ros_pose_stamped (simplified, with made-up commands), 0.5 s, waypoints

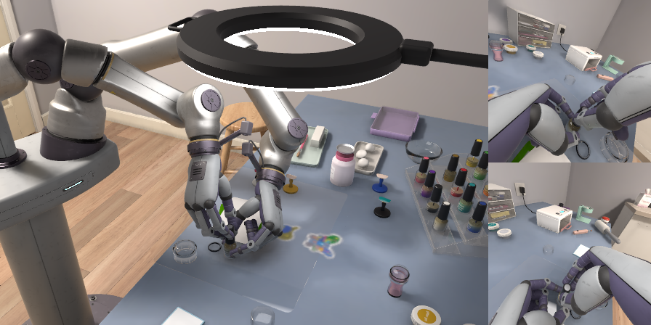R 560 191 72, 32 20 -93, 39 -92 -7, 13, tips 17 34 137, 24 65 138, 6 63 138, -11 31 88. L 565 199 21, -28 -74 -61, -96 23 16, 0, tips 16 -33 136, 24 -69 137, 5 -31 78, -11 -28 71. Camera 1043 -270 641, -59 61 -53, 72 69 0
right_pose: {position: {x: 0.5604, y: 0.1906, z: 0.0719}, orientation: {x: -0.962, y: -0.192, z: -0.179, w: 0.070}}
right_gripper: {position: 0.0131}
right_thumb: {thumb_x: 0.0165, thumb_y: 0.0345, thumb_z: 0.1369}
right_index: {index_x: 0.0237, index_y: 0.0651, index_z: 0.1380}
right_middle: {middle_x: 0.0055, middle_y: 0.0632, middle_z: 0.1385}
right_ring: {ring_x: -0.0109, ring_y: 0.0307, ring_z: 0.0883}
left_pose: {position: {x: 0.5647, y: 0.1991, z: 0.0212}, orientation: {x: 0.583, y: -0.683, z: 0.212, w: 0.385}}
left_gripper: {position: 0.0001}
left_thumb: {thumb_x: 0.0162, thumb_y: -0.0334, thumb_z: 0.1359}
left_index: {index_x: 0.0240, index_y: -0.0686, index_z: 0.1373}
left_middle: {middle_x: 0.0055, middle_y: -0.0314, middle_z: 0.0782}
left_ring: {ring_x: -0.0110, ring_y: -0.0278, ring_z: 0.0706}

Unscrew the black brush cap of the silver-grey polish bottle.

right_pose: {position: {x: 0.5630, y: 0.1897, z: 0.0731}, orientation: {x: -0.850, y: -0.492, z: -0.149, w: 0.120}}
right_gripper: {position: 0.0000}
right_thumb: {thumb_x: 0.0188, thumb_y: 0.0615, thumb_z: 0.1275}
right_index: {index_x: 0.0226, index_y: 0.0504, index_z: 0.1328}
right_middle: {middle_x: 0.0055, middle_y: 0.0518, middle_z: 0.1313}
right_ring: {ring_x: -0.0109, ring_y: 0.0282, ring_z: 0.0785}
left_pose: {position: {x: 0.5666, y: 0.1974, z: 0.0214}, orientation: {x: 0.497, y: -0.748, z: 0.164, w: 0.408}}
left_gripper: {position: 0.0000}
left_thumb: {thumb_x: 0.0218, thumb_y: -0.0609, thumb_z: 0.1251}
left_index: {index_x: 0.0220, index_y: -0.0415, index_z: 0.1253}
left_middle: {middle_x: 0.0055, middle_y: -0.0314, middle_z: 0.0789}
left_ring: {ring_x: -0.0109, ring_y: -0.0281, ring_z: 0.0708}
